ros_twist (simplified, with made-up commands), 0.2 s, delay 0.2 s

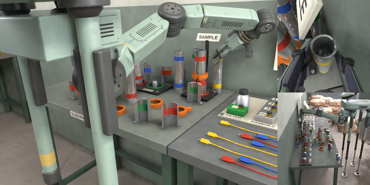R 877 -56 159, 16 75 -64, 98 -21 0, 39. Base. Camera -200 -517 412, 70 62 -34, 65 -76 -5

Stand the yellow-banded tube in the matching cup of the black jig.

twist: {linear: {x: 0.000, y: 0.000, z: 0.030}, angular: {x: 0.00, y: 0.00, z: 0.00}}
gripper: {position: 0.024}
cmd_vel: {linear: {x: 0.000, y: 0.000}, angular: {z: 0.00}}
